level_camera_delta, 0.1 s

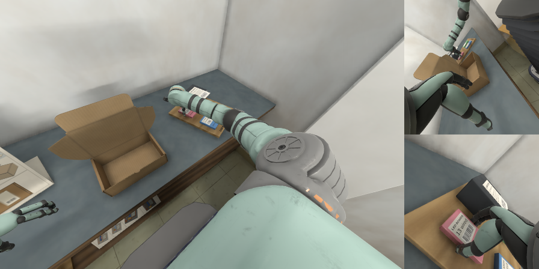R -50 556 606, 0 100 1, 49 -1 87, 50, tips 13 8 104, 18 70 105, 3 71 105. L -390 427 24, -9 99 11, -54 4 -84, 78, tips 13 6 105, 17 -84 106, 4 -85 105. Base. Camera 590, 5 79 61, 100 -7 0

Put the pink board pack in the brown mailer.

R500468500500500500485t501520497i500488498m500493499 L500500500500500500501t500499500i500500500m500500500 B500500500
